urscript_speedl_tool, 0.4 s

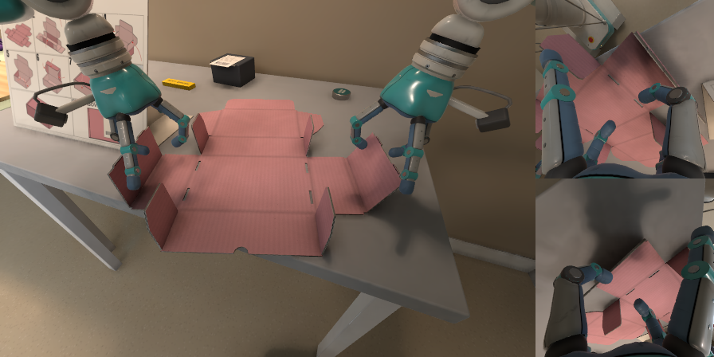R 177 213 290, -24 97 0, -97 -24 1, 43, tips 0 -29 113, 96 0 109, 0 27 111, -96 0 109. L -174 214 297, 21 98 -1, -98 21 1, 46, tips 0 32 115, 94 0 111, 0 -27 111, -94 0 111. Base. Head 2 44. Camera 1099, 0 69 72, 100 0 0

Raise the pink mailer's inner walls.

speedl(in_tool([-0.021, -0.114, -0.095, 0.29, -0.01, 0.00]), a=5) # right
rq_move(173) # right
set_thumb([0.000, 0.004, -0.005]) # right
set_index([0.000, 0.000, 0.000]) # right
set_middle([0.000, 0.000, 0.000]) # right
set_ring([0.000, 0.000, 0.000]) # right
speedl(in_tool([-0.018, 0.117, -0.095, -0.28, 0.00, 0.00]), a=5) # left
rq_move(172) # left
set_thumb([0.000, -0.015, -0.009]) # left
set_index([0.000, 0.000, 0.000]) # left
set_middle([0.000, 0.000, 0.000]) # left
set_ring([0.000, 0.000, 0.000]) # left
set_base([0.000, 0.000, 0.000])
set_head([0.00, 0.00])
